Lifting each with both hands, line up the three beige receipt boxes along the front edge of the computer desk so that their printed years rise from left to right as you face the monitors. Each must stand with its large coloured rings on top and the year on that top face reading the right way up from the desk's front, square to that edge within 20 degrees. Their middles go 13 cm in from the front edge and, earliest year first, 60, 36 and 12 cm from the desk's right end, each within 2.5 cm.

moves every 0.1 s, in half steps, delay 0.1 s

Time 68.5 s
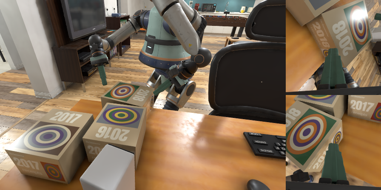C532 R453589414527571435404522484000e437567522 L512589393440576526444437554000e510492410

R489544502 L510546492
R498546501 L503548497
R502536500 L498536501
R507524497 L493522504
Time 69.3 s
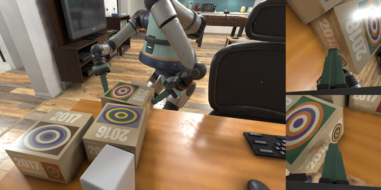C532 R455600413527570434404523484000e440572522 L510600393441576526443438554000e509500405

R520500492 L479500510
R520496492 L479498510
R518486494 L484486508501502502500
R518472494 L486472507
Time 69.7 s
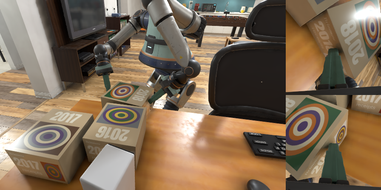C532 R458600411525571435403522486000e441572521 L507600394442578525442439554000e507499409

R518456492 L488460506
R520452492 L488458506
R520466492 L486472505
L486488507
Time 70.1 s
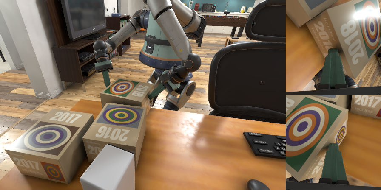C532 R458594411525572435403521486000e440569520 L506594394443578525441439554000e507494413

hold
hold
R522490495 L488494507
R526478494 L484482508
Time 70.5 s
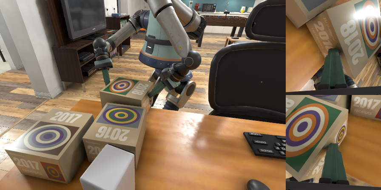C532 R458593411525572435403521487000e439569520 L506593394443578525441439554000e506493413

R532464495 L478470513
R534456502495498497500 L477462519503506505500
R536454515495500495500 L475460527503508507500
R530466532495504495500 L465472537503514507500
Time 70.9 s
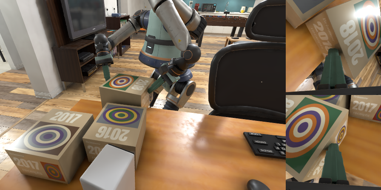C532 R458587413522572434403520489000e438567520 L505587396444578526442440555000e506490417

R517476543495508495500 L449484543503518507500
R492486541496510493500 L428490536503522505500
R472490532496510493500 L410494524503522505500
R462494524496510493500 L404498516503522507500
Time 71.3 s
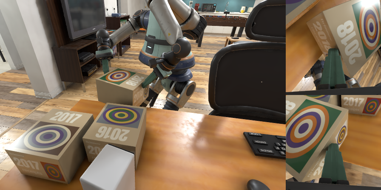C532 R452584423514572432402520501000e435568529 L497584401448579532448441562000e504487426

R459492519495510495500 L404498514504520507500
R459492517495510495500 L407496513504520507500
R455492518495512497500 L406498515503520505500
R453494518497512497500 L408498515503518505500
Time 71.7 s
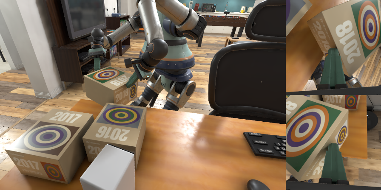C532 R438584430506572431403521513000e433567538 L480584401453579539457441568000e500491431

R451494517497512497500 L408498515503518505500
R451494515495512495500 L409496513503520505500
R451494517495512497500 L411498512503520505500
R453492516497510497500 L417498511501518504500
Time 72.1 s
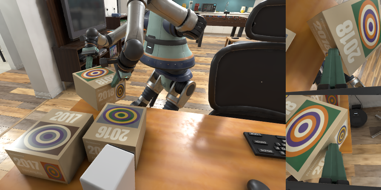C532 R424584435498571430405521525000e432566544 L463584402459579545466441573000e496495433

R458494513497510497500 L425498511501514504500
R461492509496512499500 L430496508501514504500
R467494502496510499500 L438498502503514505500
R478494491496508499500 L448498496503514505500
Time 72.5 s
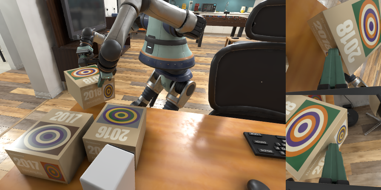C532 R414584440490571431408521534000e431565548 L449585401464579549474441576000e494501431

R486496480496508499500 L455500491501512502500
R497500469496508499500 L462504487501510502500
R505510460496506499500 L468514488501510504500
R513530462497502497500 L475534492501508504500
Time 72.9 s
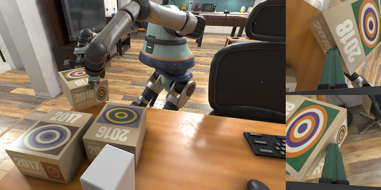C532 R409586437484571432412521542000e431565546 L441586397468580551480441578000e494509423

R516548467497500497500 L480552499503506503500
R519550474 L484554508
R522538476 L486546515
R521524480 L485530521
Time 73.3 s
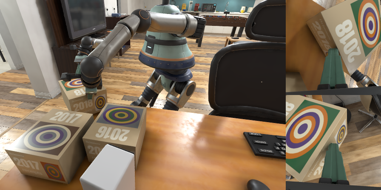C532 R408597434482572433413520545000e433569542 L440597394470580552481442579000e495519417

R522514478 L486524523
R524508477 L489524520
hold
R524500475 L492522517
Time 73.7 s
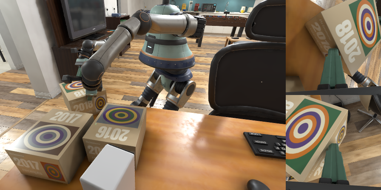C532 R408600434481572433413520546000e435571543 L439598395468579552483441579000e495522416

hold
R522500478 L495518513
R507498497497496497500 L506510499e498508508
R494490515500500500500 L518496484500500498500e497506505
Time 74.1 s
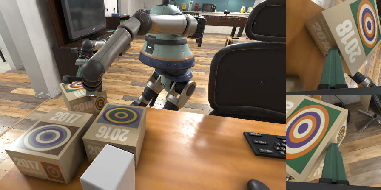C532 R408600434481572433413520545000e435571543 L439599394468579553483440579000e495522416

R487464520 L518468484e496490509
R488438516 L514438485e500468510
R496438524501496502500 L521432480496496501500
R504454536505492505500 L538442470495490503500
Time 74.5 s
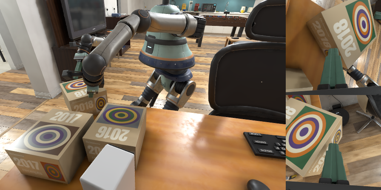C532 R406591438481572433413519545000e433568546 L442590391468579552482441579000e495520418

R508466555506488510500 L558452456493484503500
R512474571506484512500 L571462443491478502500
R515478577507482512500 L577470436491476504500
R516476580509480512500 L576476431491476504500
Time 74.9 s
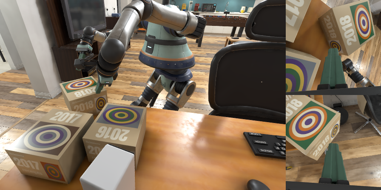C532 R408584451482573434408511537000e431563556 L455580381459581542473445579000e496508420

R519472585509478514500 L575484427489474504500
R523472587509478514500 L571490426488470506500
R522472581511478515500 L560498430488470506500
R520472571511478515500 L549508433488470506500
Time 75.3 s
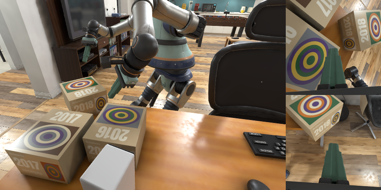C532 R413579469483575436403498523000e432556573 L471577365448582526459449576000e500502416

R518476554509480514500 L531516448489474504500
R514482538507484512500 L517520461491478504500
R511488525506486508500 L504520474491482502500
R507490516505490505500 L500518484493486503500
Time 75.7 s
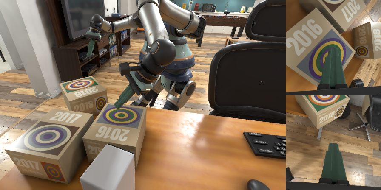C532 R416574480484578439401486509000e435549584 L477581355442581510447453571000e502502413

R504494507503494503500 L498510491
L499504496500498500500
hold
hold
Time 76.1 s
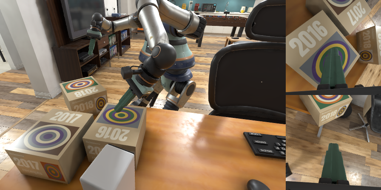C532 R417573482484578440401484505000e435547586 L476582353441581506444454569000e501503413

L500504502
L500522502500498500500
L498540500
L498546500
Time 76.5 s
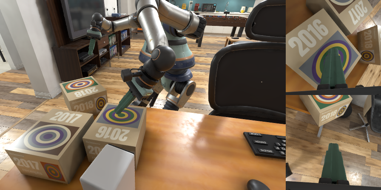C532 R417573482485578440401484505000e435547585 L476585353441581505443454569000e501504413

L500542500
L500534498
L500530500
L500526500
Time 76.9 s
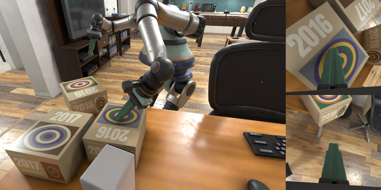C532 R417573482484578440401484505000e435547585 L476592353441580505444454569000e501509411

R499502498500500500500 L500520502500500498500
L508518510
L518516521501498496500
L532516532
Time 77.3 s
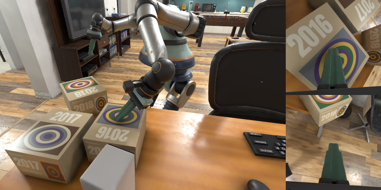C532 R417573482484578440401484505000e435547586 L477592354440580504444454569000e501509411

L535516535503496497500
L538516538503496497500
L539516542501496496500
L538516538501496496500
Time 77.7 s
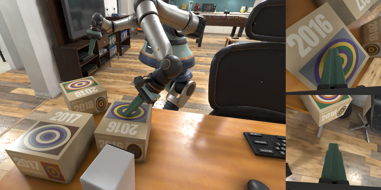C532 R417573482484578440401484505000e435547586 L484592361440580502442455568000e499506415

L532514532503496497500
L528514529
L521514523503498497500
L513514515
